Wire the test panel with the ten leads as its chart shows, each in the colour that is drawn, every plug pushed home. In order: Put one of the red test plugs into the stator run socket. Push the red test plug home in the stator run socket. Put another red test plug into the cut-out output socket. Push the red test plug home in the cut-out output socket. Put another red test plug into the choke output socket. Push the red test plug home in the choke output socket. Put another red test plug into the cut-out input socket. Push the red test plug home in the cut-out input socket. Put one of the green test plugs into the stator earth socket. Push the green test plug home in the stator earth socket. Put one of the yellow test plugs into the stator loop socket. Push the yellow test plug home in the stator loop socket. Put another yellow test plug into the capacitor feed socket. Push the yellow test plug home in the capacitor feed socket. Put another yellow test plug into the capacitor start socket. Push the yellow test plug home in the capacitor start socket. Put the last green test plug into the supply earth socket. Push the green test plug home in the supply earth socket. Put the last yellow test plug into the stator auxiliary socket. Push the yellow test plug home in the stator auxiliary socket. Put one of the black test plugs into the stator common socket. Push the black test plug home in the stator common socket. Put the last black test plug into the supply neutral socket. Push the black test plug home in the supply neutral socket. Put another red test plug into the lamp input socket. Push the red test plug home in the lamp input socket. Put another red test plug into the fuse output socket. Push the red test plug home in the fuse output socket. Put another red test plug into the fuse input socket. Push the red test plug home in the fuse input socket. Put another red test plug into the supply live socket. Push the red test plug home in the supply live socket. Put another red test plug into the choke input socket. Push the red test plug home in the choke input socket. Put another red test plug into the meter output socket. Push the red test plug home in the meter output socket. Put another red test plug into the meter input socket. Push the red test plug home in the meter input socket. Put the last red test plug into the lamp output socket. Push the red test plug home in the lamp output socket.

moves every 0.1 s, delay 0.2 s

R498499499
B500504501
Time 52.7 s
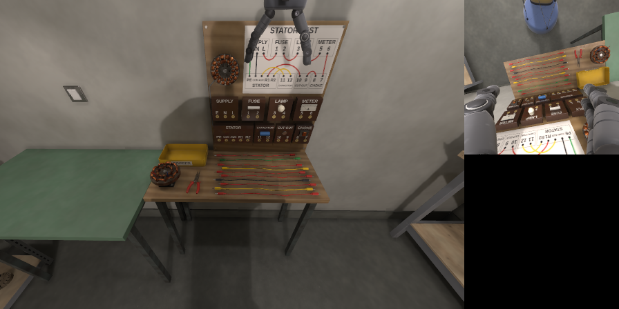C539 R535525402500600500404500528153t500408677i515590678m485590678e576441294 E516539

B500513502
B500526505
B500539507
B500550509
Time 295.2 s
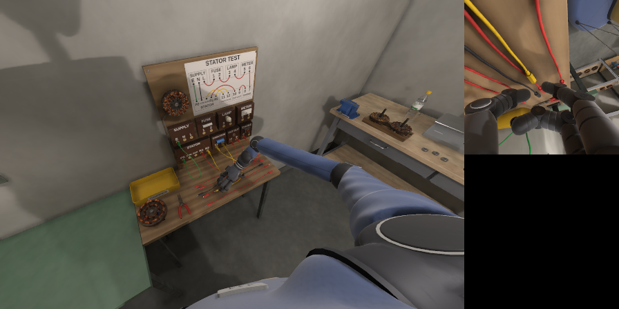C546 R479720394436571470514472405001t500468670i515508677m485475620e612635348 E480545

Ri500496496
Ri500498498
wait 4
R499502499500503500500
R499506500500506500500
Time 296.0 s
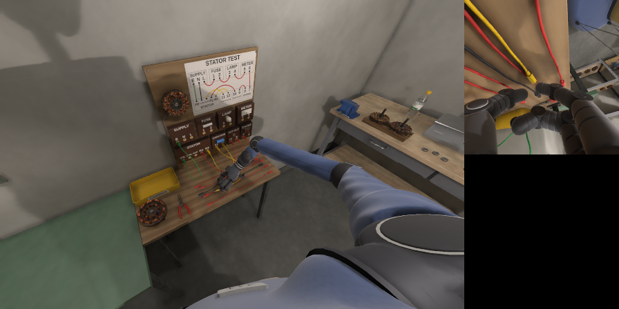C546 R479720394436571470514472405001t500464670i515498669m485475620e612635348 E480545

R499510499500507500500
R499511500500507500500
R498511499
R499509499
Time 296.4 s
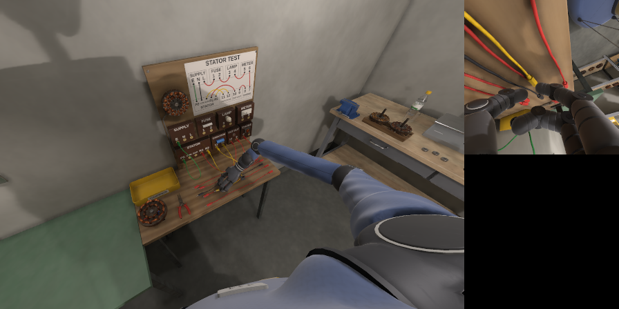C546 R479723394435571474508471404001t500464670i515498669m485475620e614637346 E480545

hold
hold
R499498499
hold
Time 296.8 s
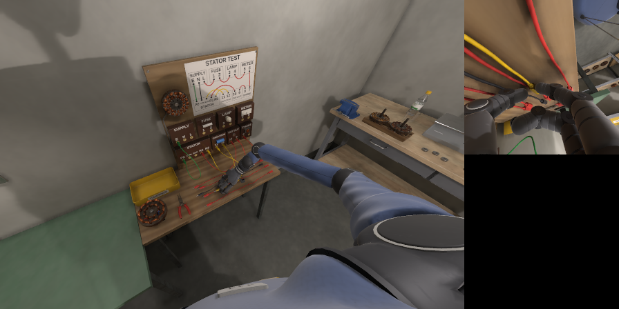C546 R479727394434571476504471404001t500464670i515498669m485475620e614639344 E480545

hold
hold
Rt500511499
Rt500518500
Rt500518500
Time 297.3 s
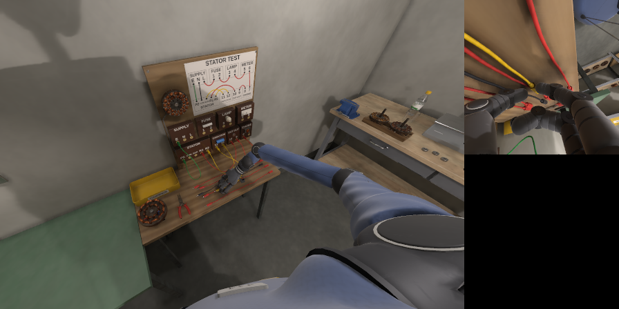C546 R479727395434571476504471404001t500464670i515498669m485475620e613639344 E480545

Rt500517499
Rt500520495
Rt500523490i500495497
Rt500523490i500488494
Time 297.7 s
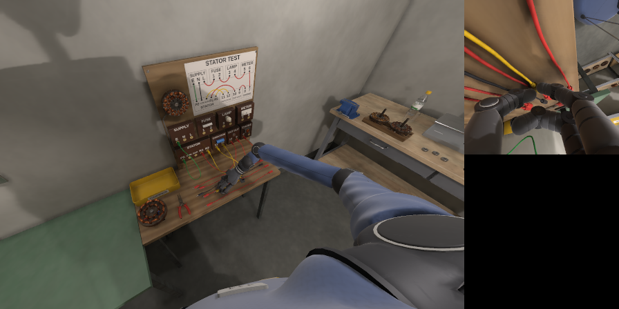C546 R479727395434571476504471404000t500480671i515501670m485475620e614639344 E480545

Rt500523489i500483491
Rt500522490i500483490
Rt500519491
hold
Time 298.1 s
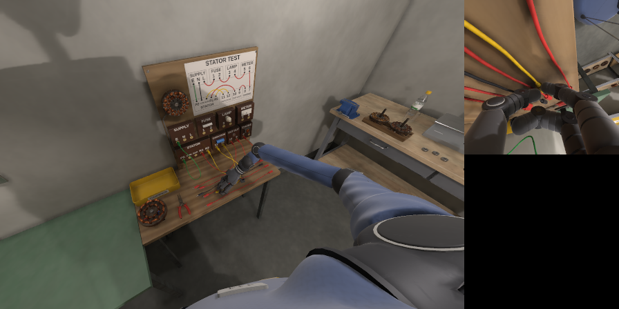C546 R479727395434571476504471404000t500488672i515508673m485475620e614639344 E480545

hold
hold
R500497499
R500496499
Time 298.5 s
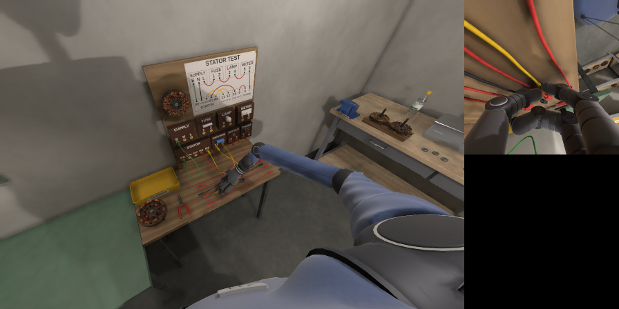C546 R479727395434571476504471404000t500490673i515509673m485475620e614639344 E480545

R499496499
R499496498
R499496499
R500494499
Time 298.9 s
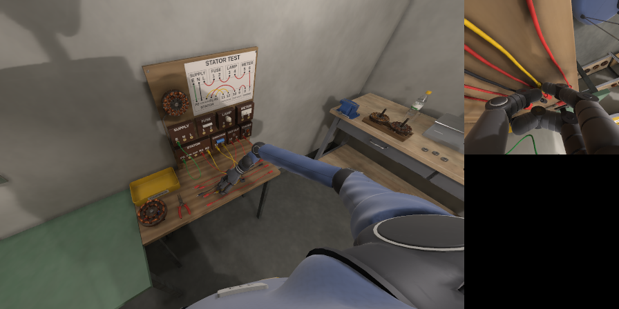C546 R479726395434571476504471404000t500490673i515509673m485475620e614639344 E480545

R499492499
R500493499
hold
hold
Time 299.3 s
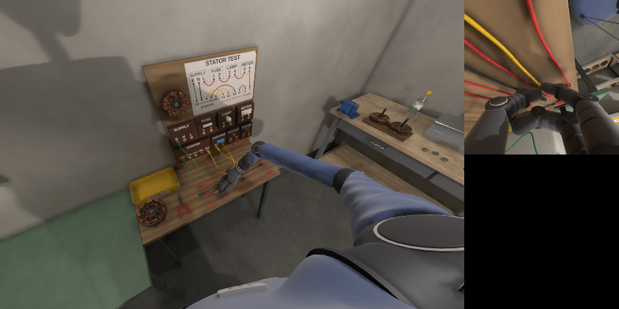C546 R479724395434571476504471404000t500490673i515509673m485475620e614638344 E480545

hold
R501489495501503501500
R503480492501507501500
R505478494502512500500
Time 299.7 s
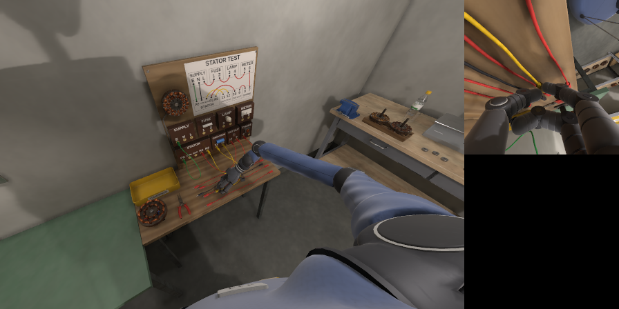C546 R479724394433571476504471404000t500490673i515509673m485475620e615638344 E480545

R503480499502516500500
R501482504502518500500
R499482509502519501500
R498483511503519501500
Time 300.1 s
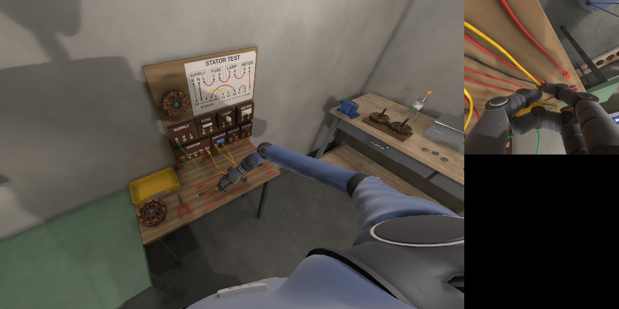C546 R480714395430571494482474405000t500490673i515509673m485475620e626638336 E480545

R499484511503519500500
R499484512503520500500
R498484512503520500500
R498484511503519500500
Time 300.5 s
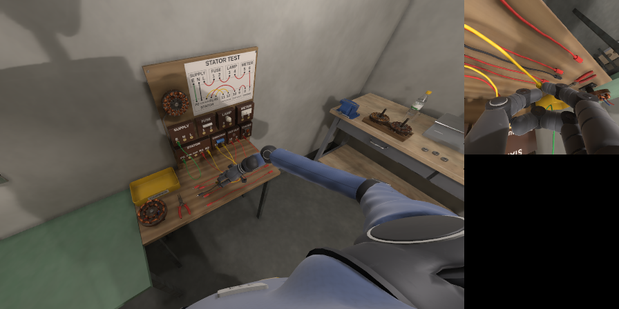C546 R480708401432571516457477413000t500489673i515509673m485475620e631639330 E480545

R497484511503519500500
R497485512503520499500
R497484512503520499500
R497484512503519499500
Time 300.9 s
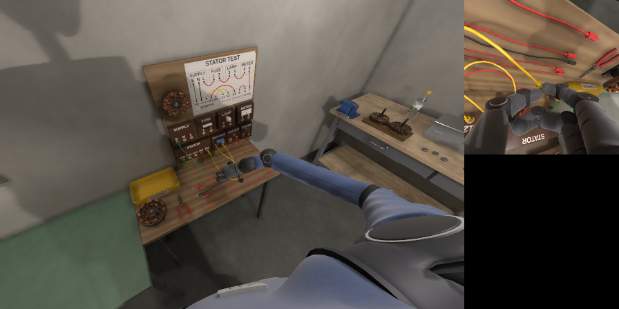C546 R480701407439571536434480427000t500489673i515509673m485475620e630642326 E480545

R496485513502519499500
R493485515502520498500
R491487520503520498500
R485490525503519498500
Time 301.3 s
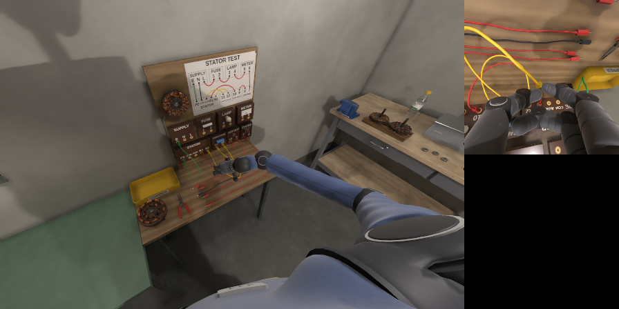C546 R479695414453570553416483448000t500489673i515509673m485475620e624648326 E480545

R480492531502518498500
R475495535502517498500
R472499534502514498500
R469501526501511498500
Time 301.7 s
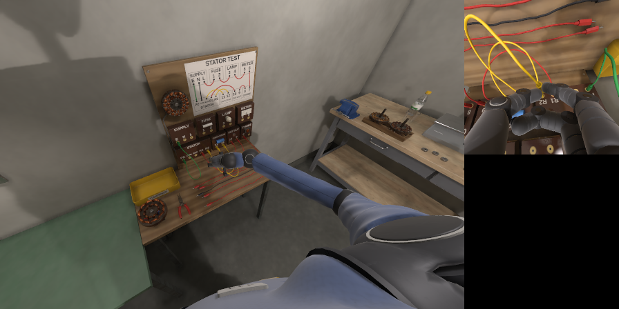C546 R474692425468570564406486468000t500489673i515509673m485475620e612654329 E480545

R466501517501508498500
R465501504501505499500
R466502495
R470506491
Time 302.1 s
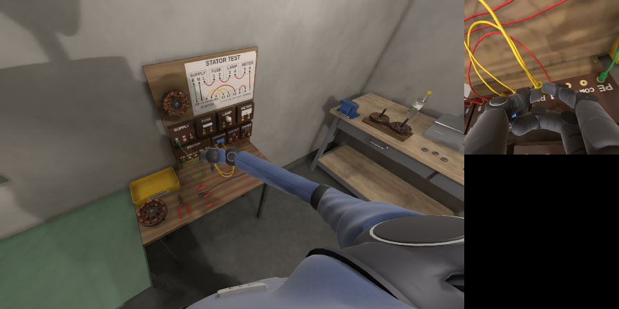C546 R462694435479570568402488482000t500489673i515509673m485475620e594657337 E480545

R474511492
R481517494
R488520497
R493517498
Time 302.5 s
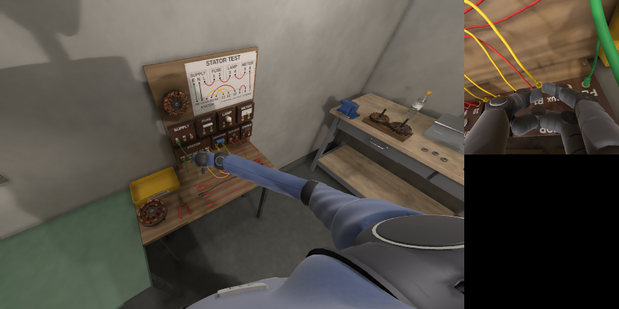C546 R450698432480570569402488483000t500489673i515509673m485475620e585656342 E480545

R496512498
R497504498
hold
hold
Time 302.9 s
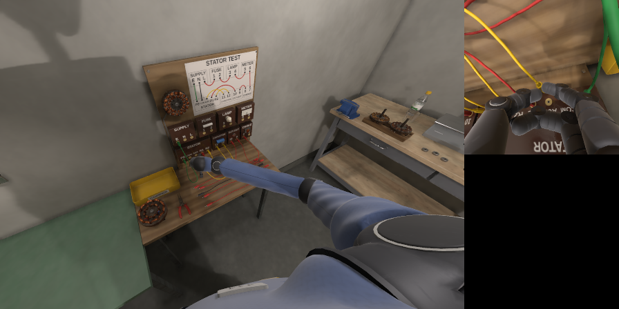C546 R448704432480570569402488483000t500489673i515509673m485475620e583654344 E480545

hold
hold
R497492504500501499500
R495486510499503499500
R493486512
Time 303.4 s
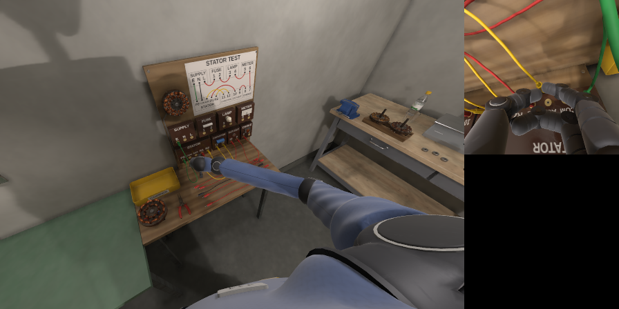C546 R447704433480570569402488483000t500489673i515509673m485475620e582654344 E480545

R494492509499502499500
R496494505
hold
R500499499501500500500
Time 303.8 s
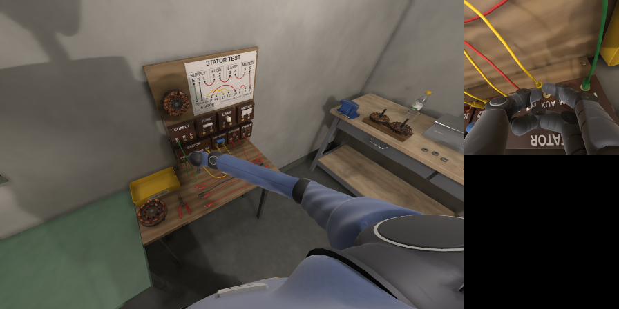C546 R445700437483571568402489486000t500489673i515509673m485475620e576656344 E480545

hold
hold
hold
hold
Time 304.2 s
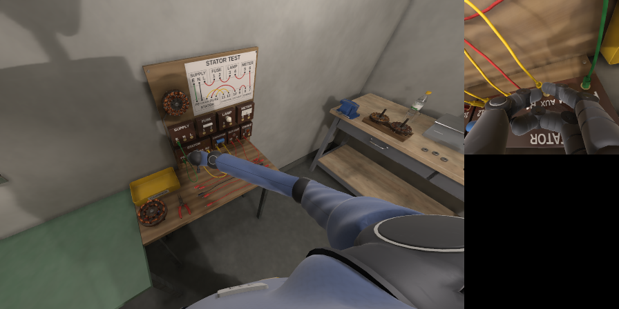C546 R445700437483570569402489486000t500489673i515509673m485475620e577655345 E480545

hold
hold
R499498502
R497498505
R496498506501500501500
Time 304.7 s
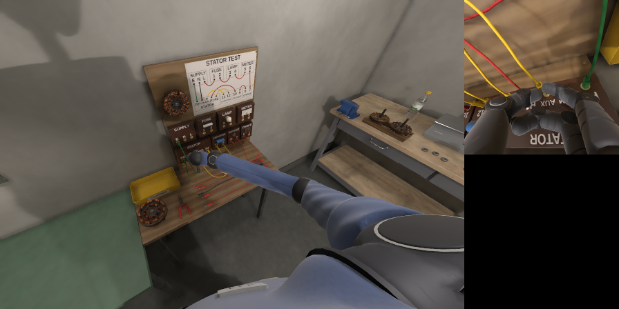C546 R445700437483570569402489486000t500489673i515509673m485475620e577655345 E480545

R496498504
R497497504
R496497504
hold
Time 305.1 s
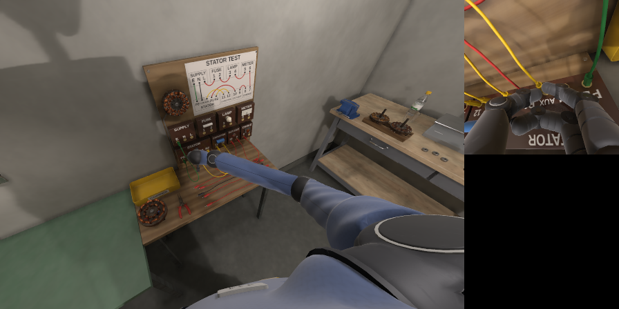C546 R444700440482570569402488486000t500489673i515509673m485475620e576654346 E480545

hold
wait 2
Rt500487500i500508502
Rt500488500i500513505
Rt500488499i500516506
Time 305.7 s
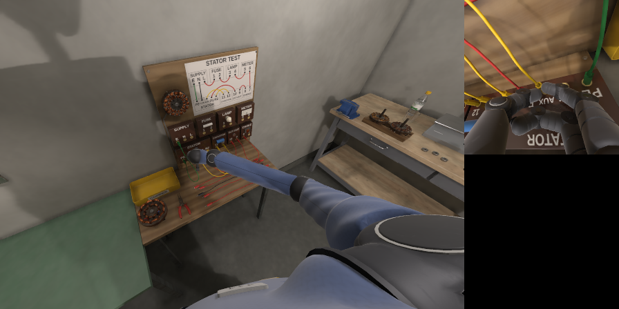C546 R443700441482570569402488486000t500489674i515508672m485475620e575654347 E480545

Rt500488499i500506505
Rt500493498i500498501
Rt500498497i500494500
Rt500503497i500495499
